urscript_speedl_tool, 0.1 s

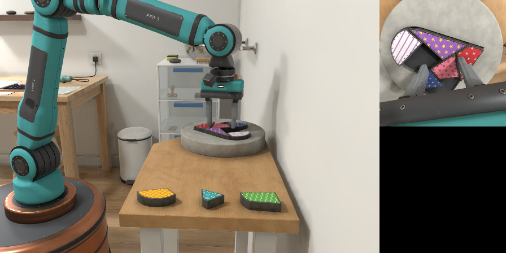R 87 270 906, 0 100 0, -96 0 26, 57. Camera 329, 0 30 96, 100 0 0

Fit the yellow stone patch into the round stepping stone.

speedl(in_tool([0.006, 0.008, -0.035, 0.00, 0.00, 0.00]), a=5)
rq_move(99)
